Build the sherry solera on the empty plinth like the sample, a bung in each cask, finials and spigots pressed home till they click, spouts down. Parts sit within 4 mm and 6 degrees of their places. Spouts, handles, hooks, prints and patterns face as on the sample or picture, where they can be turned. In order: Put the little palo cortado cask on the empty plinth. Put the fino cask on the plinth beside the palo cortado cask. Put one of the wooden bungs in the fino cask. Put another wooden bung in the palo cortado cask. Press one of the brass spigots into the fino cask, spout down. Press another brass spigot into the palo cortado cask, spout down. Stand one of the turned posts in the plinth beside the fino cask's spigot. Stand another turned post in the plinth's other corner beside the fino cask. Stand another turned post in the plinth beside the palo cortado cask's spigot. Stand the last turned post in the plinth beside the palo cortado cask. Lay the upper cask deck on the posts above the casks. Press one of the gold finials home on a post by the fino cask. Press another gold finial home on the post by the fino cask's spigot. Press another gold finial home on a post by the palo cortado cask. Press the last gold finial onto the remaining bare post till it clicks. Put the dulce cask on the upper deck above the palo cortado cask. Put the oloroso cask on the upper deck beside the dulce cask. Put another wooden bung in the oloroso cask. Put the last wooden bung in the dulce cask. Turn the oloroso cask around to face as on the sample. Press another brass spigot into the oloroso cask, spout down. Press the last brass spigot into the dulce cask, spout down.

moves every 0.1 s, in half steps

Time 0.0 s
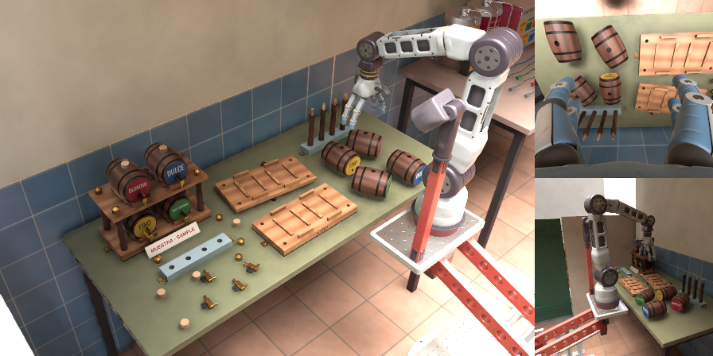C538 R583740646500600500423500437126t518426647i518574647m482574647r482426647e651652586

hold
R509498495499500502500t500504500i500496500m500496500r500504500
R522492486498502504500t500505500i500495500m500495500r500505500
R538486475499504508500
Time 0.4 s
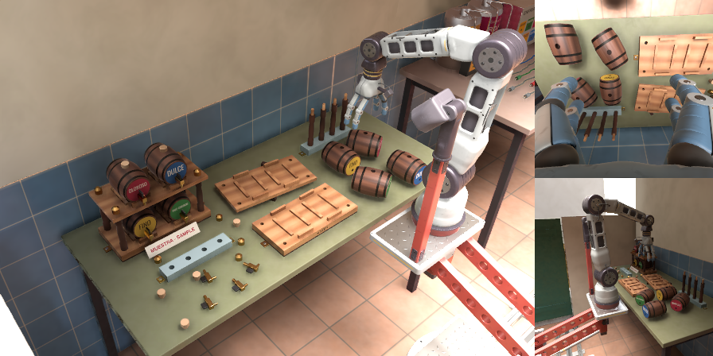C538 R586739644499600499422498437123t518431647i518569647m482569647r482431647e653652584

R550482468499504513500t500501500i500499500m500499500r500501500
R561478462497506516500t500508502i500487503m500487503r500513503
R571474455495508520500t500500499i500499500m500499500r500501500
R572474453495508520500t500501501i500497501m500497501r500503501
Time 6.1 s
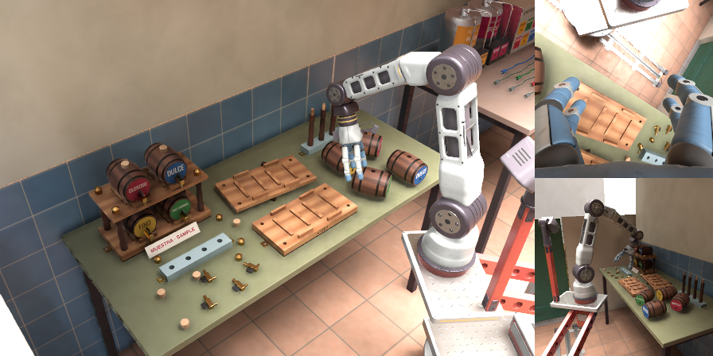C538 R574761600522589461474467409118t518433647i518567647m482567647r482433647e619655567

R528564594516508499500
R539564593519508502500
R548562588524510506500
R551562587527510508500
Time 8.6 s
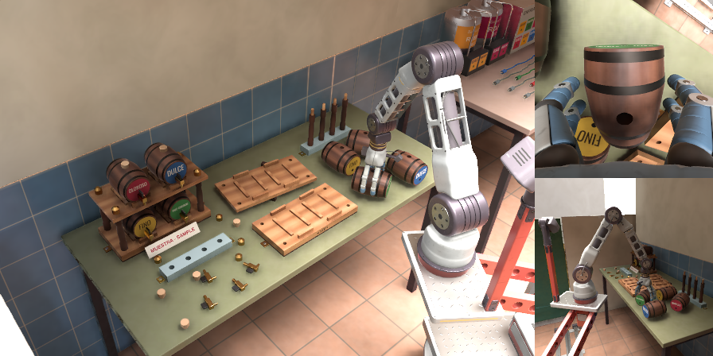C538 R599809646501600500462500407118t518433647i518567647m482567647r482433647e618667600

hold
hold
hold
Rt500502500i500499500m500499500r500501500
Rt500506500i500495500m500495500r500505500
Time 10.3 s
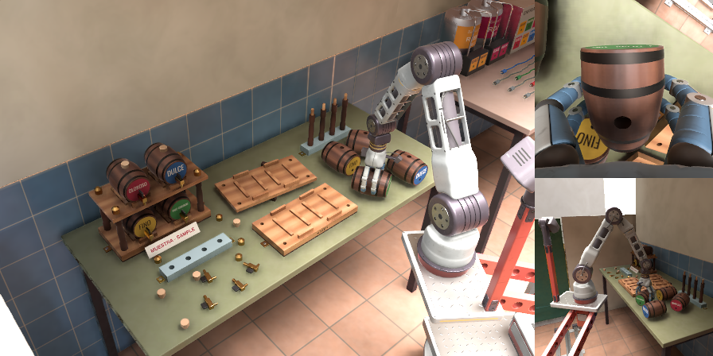C538 R599810646501600500462500407095t518444647i518555647m482555647r482444647e618667600

R495484498500502500500
R486468492500504500500
R468450483502508501500
R452440474500514500500
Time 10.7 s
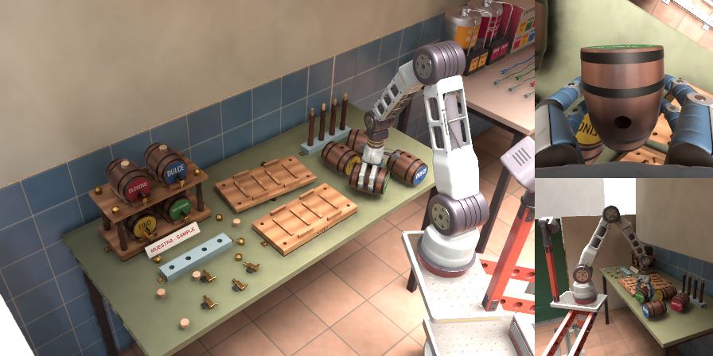C538 R595803644501600501458501409095t518444647i518555647m482555647r482444647e618665595

R436434462500520500500t500529499i500454493m500454493r500549493
R424438454500524500500
R414452448500528500500
R407468444500530500500
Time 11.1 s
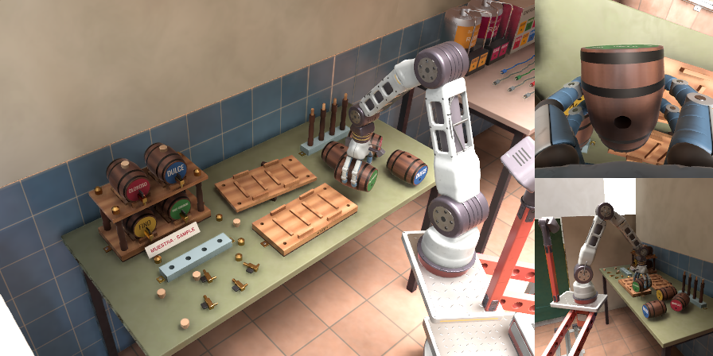C538 R580792634502600501443502418095t518444648i518555647m482555647r482444647e616660584

R404486441499530502500
R404498441499530502500
R411508444500526500500
R419512450500522500500
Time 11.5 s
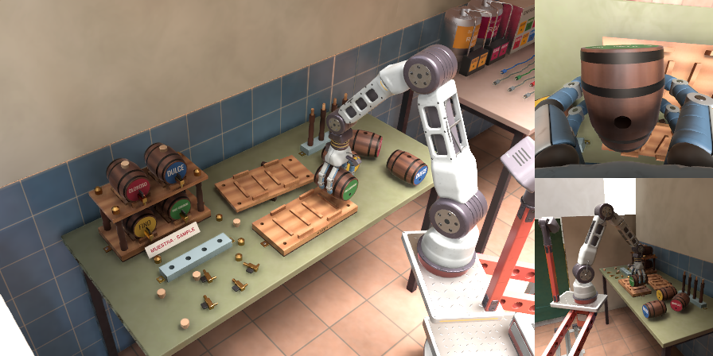C538 R561793623502600501428503430095t518444648i518555647m482555647r482444647e608661579

R434514461499516502500
R448512470499512502500
R465512480
R481514489
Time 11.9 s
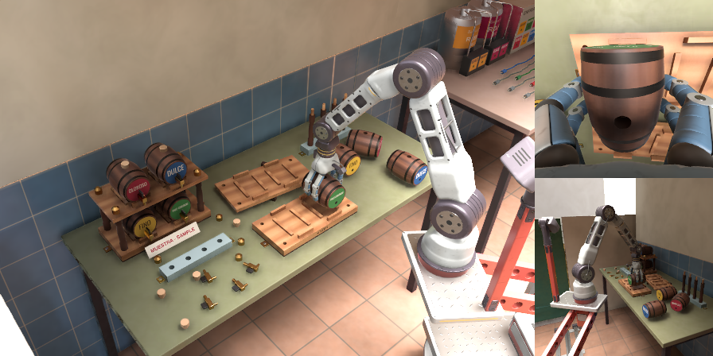C538 R551796618502600501424502435095t518444648i518555647m482555647r482444647e601663578

R494510495500502500500
hold
hold
hold
R497502501499498502500
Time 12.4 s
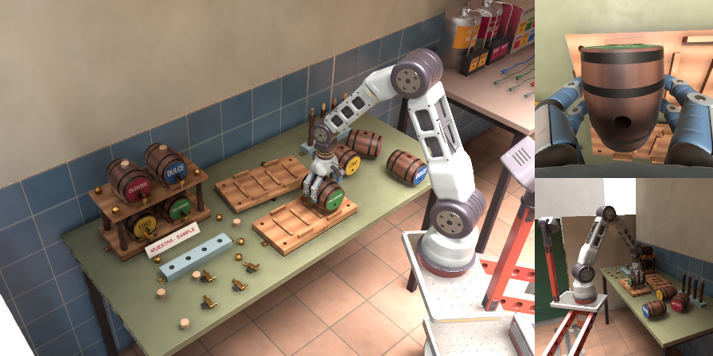C538 R551797617502600501423502436095t518444648i518555647m482555647r482444647e600664579

R495508502497498501500
R495514502
R499516502
R500516500
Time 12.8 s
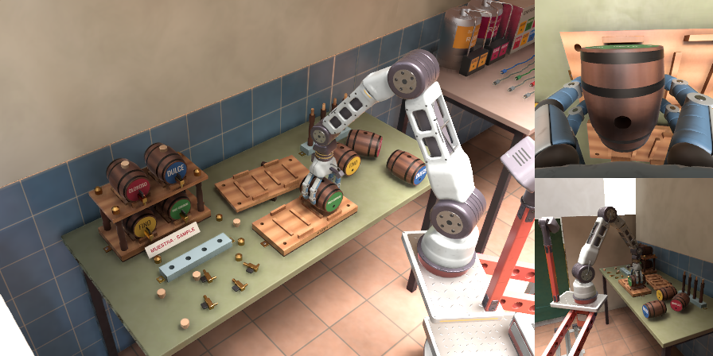C538 R550799618502600500424501436095t518444648i518555647m482555647r482444647e598666580

R501516498
R501512498
R500506500
R500502500
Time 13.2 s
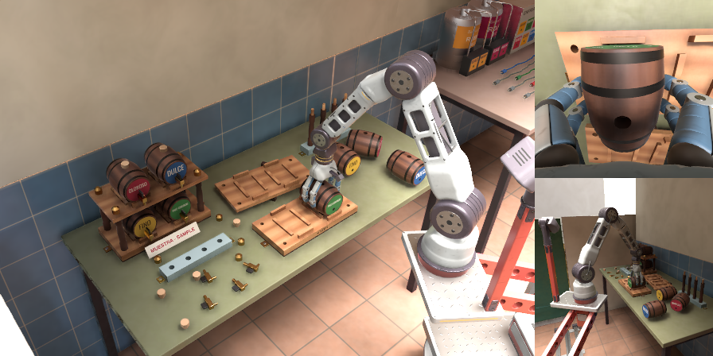C538 R550802617502600500424501435095t518444648i518555647m482555647r482444647e596667582

R500500500
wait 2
R500502500t500514501i500477500m500476500r500525500
Rt500501500i500500501m500500501r500500501
Rt500499500i500501500m500501500r500499500
hold
Rt500499500i500499500m500499500r500500499
Ri500500501m500500501r500499500
Rt500495500i500504500m500504500r500496500
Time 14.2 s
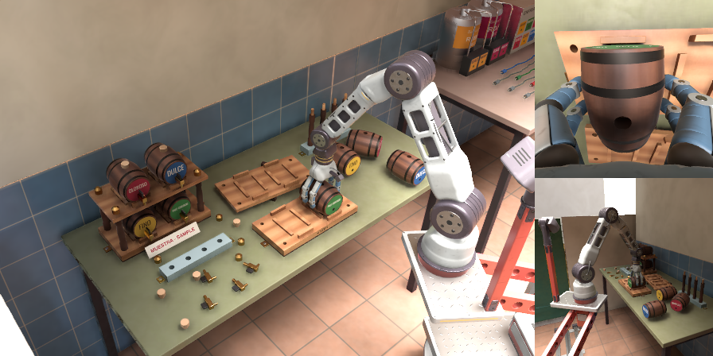C538 R550802617502600500424501435100t518441647i518558647m482557647r482441646e596667582

Rt500492500i500509500m500508500r500492501
Rt500495499i500507499r500494500
Ri500503499r500498500
Rm500501500
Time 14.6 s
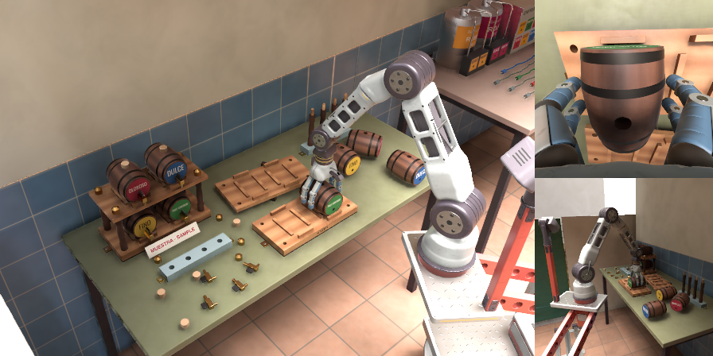C538 R550803617502600500424501435113t518435646i518564647m482565647r482435647e596667582

hold
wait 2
R500480500t500502500i500499500r500501500
R500460500t500502501i500497501m500498501r500503501
R500444500t500507502i500489502m500491502r500510502
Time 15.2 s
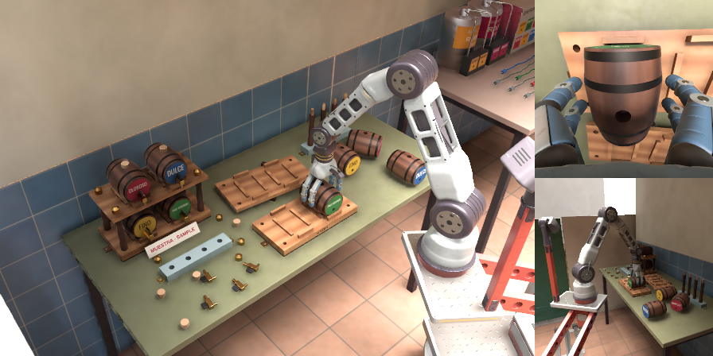C538 R550799617502600500424501436111t518437647i518563647m482565647r482436647e598665580

R501444503t500501500i500499500m500498499r500501500
R500452511t500503500i500495500m500497500r500504500
R501466522t500497499i500505499m500503499r500496499
R501474542r500497499
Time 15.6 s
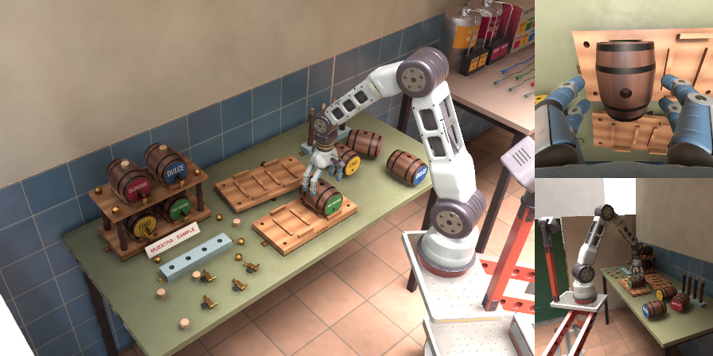C538 R550789619502600500424501436103t518440647i518558647m482561647r482441647e603662577

R501472562m500502499
R501468584
R504464598
R510468608
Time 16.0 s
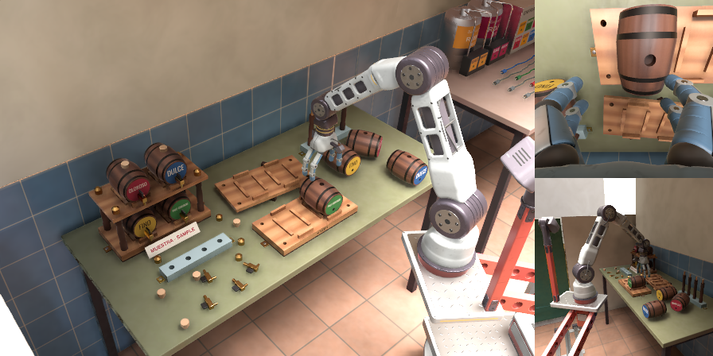C538 R551783635502600500424501435109t518437647i518562647m482562647r482437647e604664583

R516476610502498501500
R528492612
R540506610
R552524603500500500500
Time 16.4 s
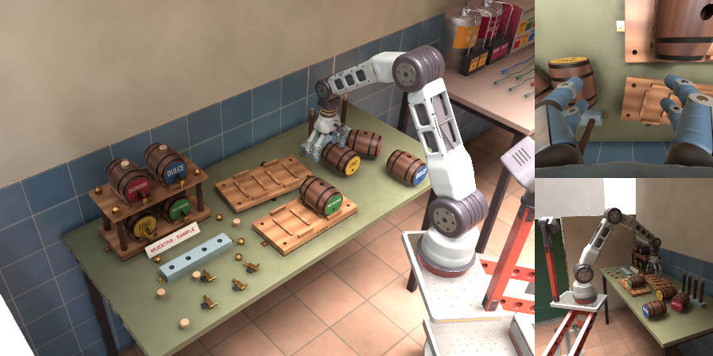C538 R556781657501600500424501435109t518437647i518563647m482562647r482437647e604669594

R557536592
R558544579
R556544570502500501500
R549538557
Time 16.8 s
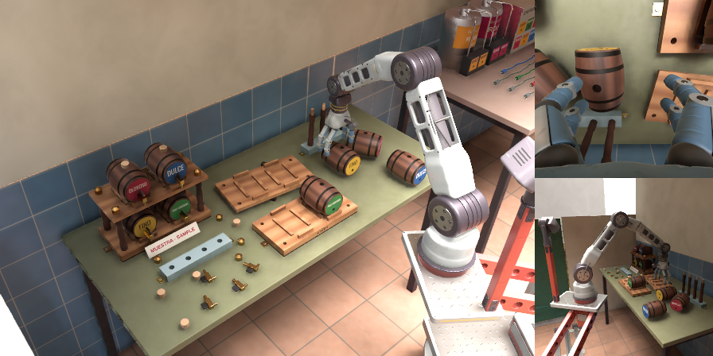C538 R567788674501600499424500435109t518437647i518563647m482562647r482437647e607675606

R540532547
R528524535
R522516525
R512508512
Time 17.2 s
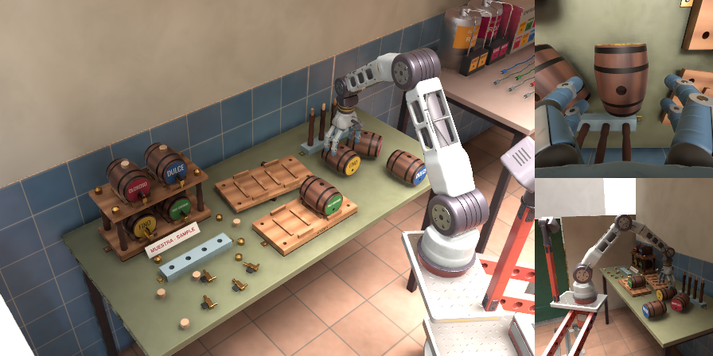C538 R574794682500600500424500435109t518437647i518563647m482562647r482437647e608678612

hold
hold
hold
R497510501500498500500
R497522501
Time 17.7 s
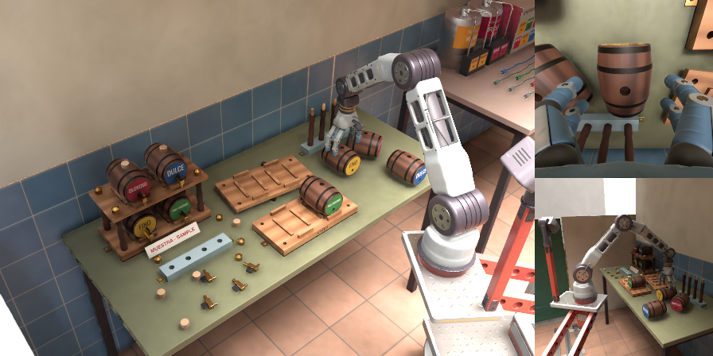C538 R575794682501600500424500434109t518437647i518563647m482562647r482437647e608679613

R497536501
R500542500
R500546500
R500546500
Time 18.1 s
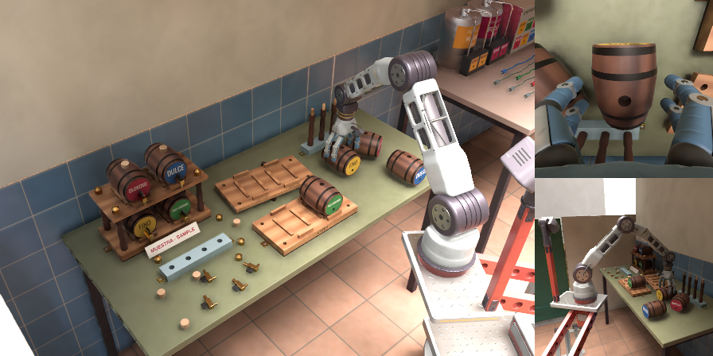C538 R574802682501600500425500434109t518437647i518563647m482562647r482437647e607682616

R500540500
R500532500
R500522500
R500514500
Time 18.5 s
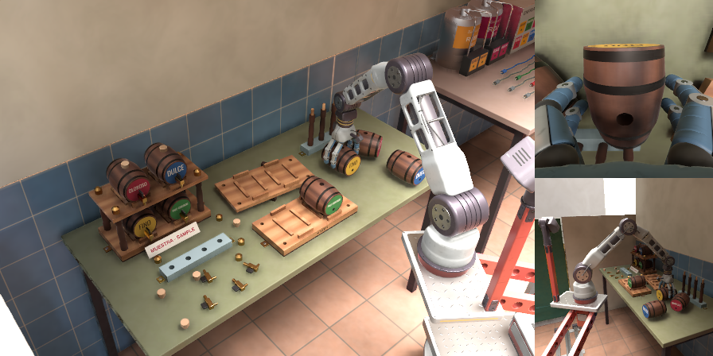C538 R574809682501600500425500434109t518437647i518563647m482562647r482437647e605685618

R500506500
hold
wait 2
Rt500505500i500497500m500496500r500503500
Rt500508500i500493500m500493500r500507500
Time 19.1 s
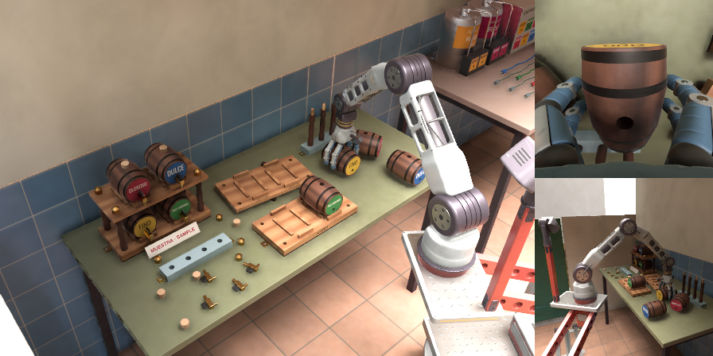C538 R574810682501600500425500434108t518438647i518562647m482562647r482438647e605686619

Rt500510500i500491500m500490500r500510500
Rt500507500i500495500m500495500r500505500
Rt500497500i500498500m500498500r500501500
Rt500508501i500480501m500480501r500519501
Rt500522501i500462498m500462498r500537498
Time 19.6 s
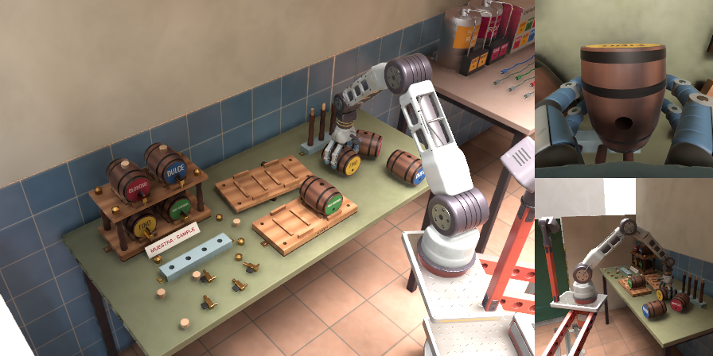C538 R574810682501600500425500434098t518443647i518557647m482556646r482443646e605686619

Rt500533498i500451493m500451493r500550493
Ri500453493
Rr500550492
hold
Rt500531498r500549493
Rt500530498i500455494m500454493r500548493
R500498500t500528498i500457494m500456494r500546494
R496486494t500528499i500457495m500457495r500545495
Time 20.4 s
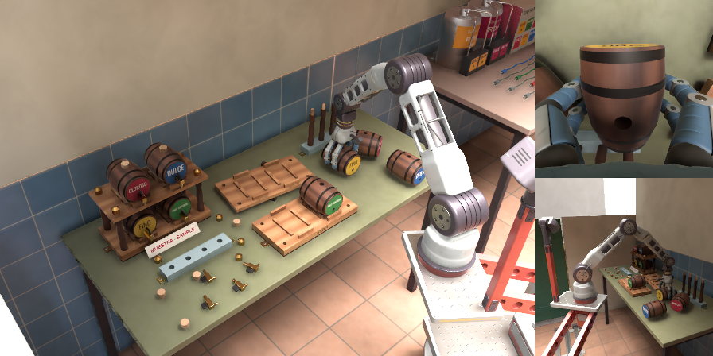C538 R574810682501600500425500434095t518444647i518555647m482555647r482444647e605686619

R492468488t500527499i500458495r500544495
R483448475i500459495m500458495
R477436463r500543495
R469426448m500459495
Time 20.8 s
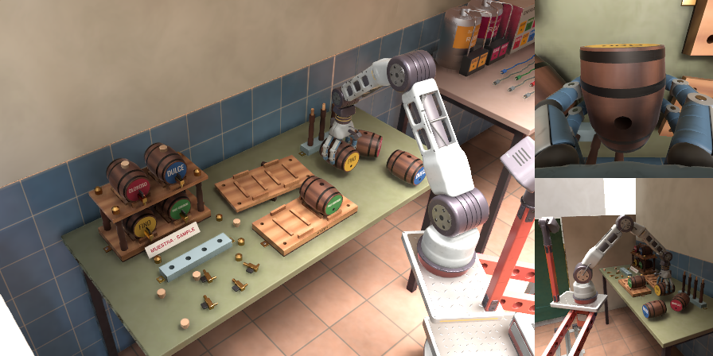C538 R571800676501600500425500434095t518444647i518555647m482555647r482444647e606680613

R465418442
R462416434
R461418432
R457426426
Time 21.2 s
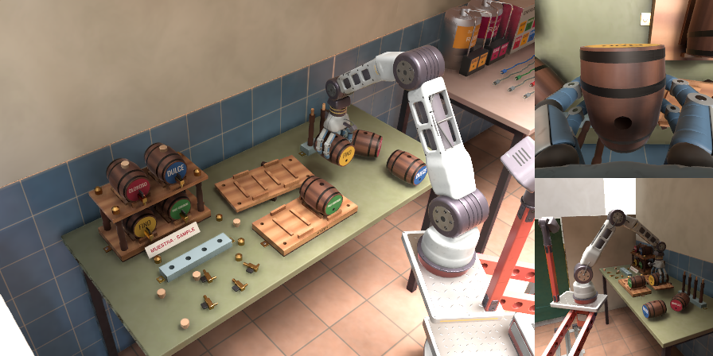C538 R563784663501600500425501434095t518444647i518555647m482555647r482444647e606671600

R452434421
R449448413500502500500
R447460408
R445474404
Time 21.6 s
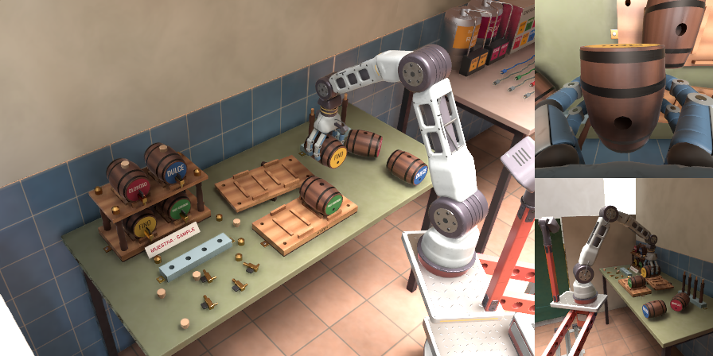C538 R553774646501600501424501435095t518444647i518555647m482555647r482444647e607664587

R445484404
R444494402
R444496402
R444498400
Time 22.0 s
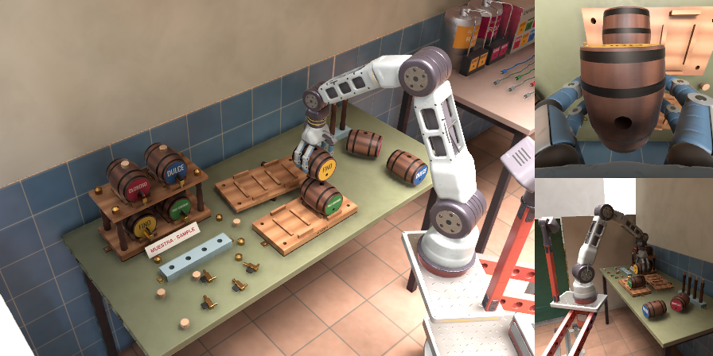C538 R541773626501600501424501435095t518444647i518555647m482555647r482444647e604662577

R444498402
R444504402
R446514407
R454530418
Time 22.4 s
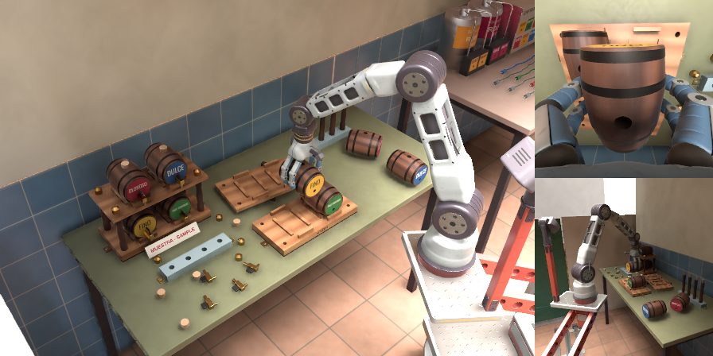C538 R530775607501600501424502435095t518444647i518555647m482555647r482444647e600662570

R461546432498502499500
R471562447
R479572464
R489568480
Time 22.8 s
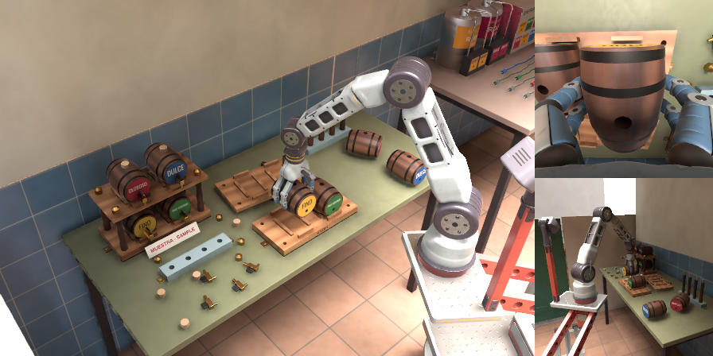C538 R525788597502600501424502435095t518444647i518555647m482555647r482444647e592665569

R494560489
R497544497
R500532500
R500514500
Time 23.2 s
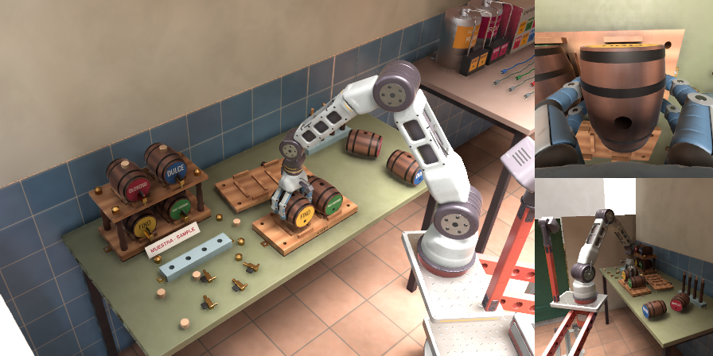C538 R524797596502600500424501435095t518444647i518555647m482555647r482444647e586669570

hold
R500498500
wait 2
R500502500
R500506500
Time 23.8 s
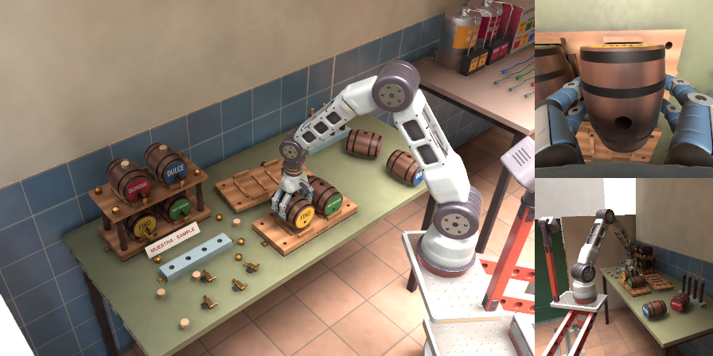C538 R524798596501600500424501435095t518444647i518555647m482555647r482444647e586669571

R500512500
R500516500
R500516500
R500514500
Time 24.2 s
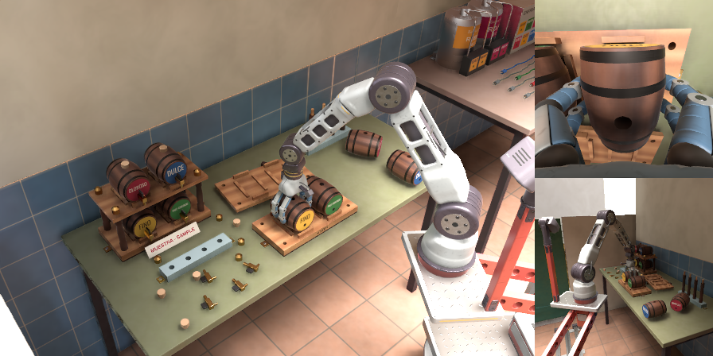C538 R524801596501600500424501435095t518444647i518555647m482555647r482444647e584671571

R500510500
R500508500
R500504500t500526499i500460496
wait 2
R500502500t500513500i500479500m500479500r500522500
Rt500501500i500500501m500500501r500500501
Rt500499500i500501500m500501500r500499500
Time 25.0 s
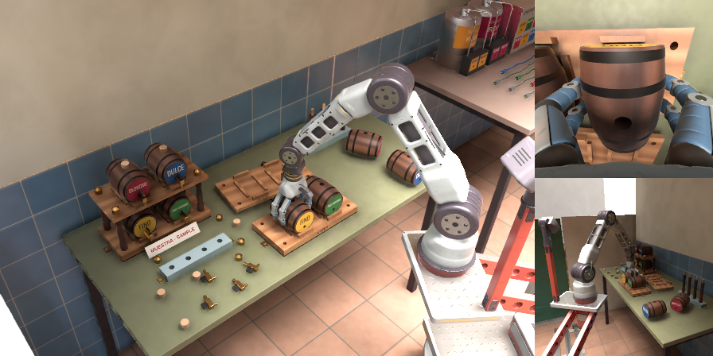C538 R524803596501600500424501435098t518443647i518557647m482556647r482442647e583671572

hold
Rt500500501i500500499m500500499r500501500
Rt500499500i500501500m500501500r500499500
Rt500495500i500504500m500504500r500496500
Rt500492499i500509500m500508500r500491500
Rt500494499i500506500m500506500r500494500
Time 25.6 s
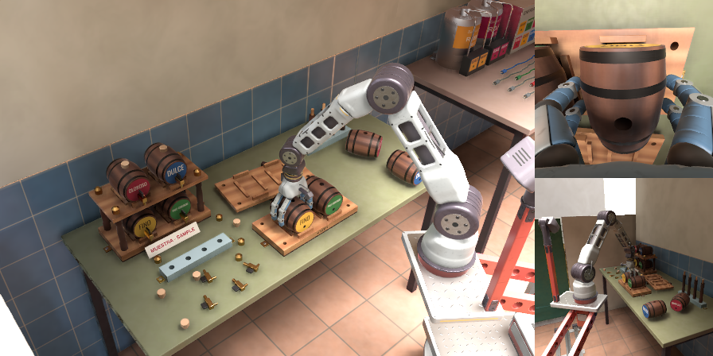C538 R524803596501600500424501435112t518436647i518564647m482563646r482436647e582671572

Rt500498500i500503500r500498500
hold
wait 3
R500488500
R500474500
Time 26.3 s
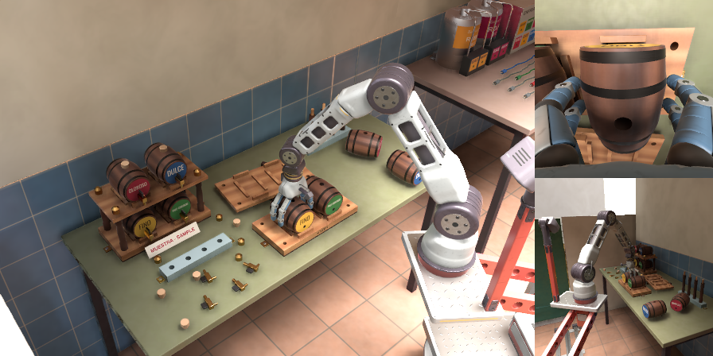C538 R524802596501600500424501435114t518435647i518565647m482565646r482435647e583671572

R500460500
R499454502
R500452500
R500458500
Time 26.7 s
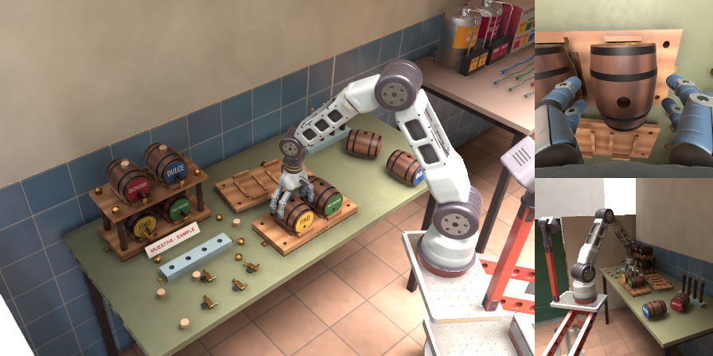C538 R524794596501600500424501435114t518435647i518565647m482565646r482435647e588668570

R500474500
hold
hold
hold
R488496512500498500500t500503500i500496500m500496500r500503500
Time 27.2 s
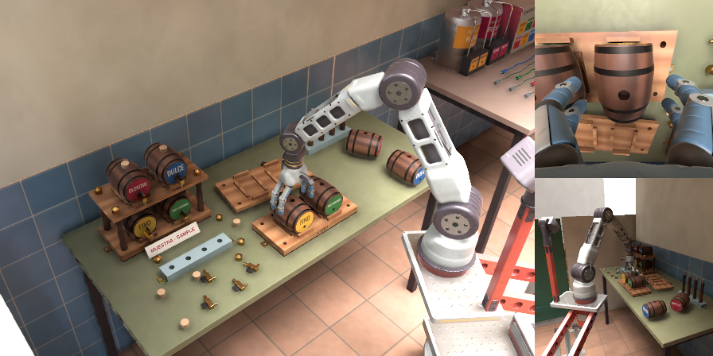C538 R524790596501600500424501435114t518435647i518565647m482565646r482435647e589667569

R475492526502494501500t500507500i500493500m500492500r500507500
R464492536502492501500t500510500i500490500m500490500r500510500
R456490539500488500500t500509500i500489500m500489500r500511500
R445490543499486502500t500507500i500489500m500489500r500511500
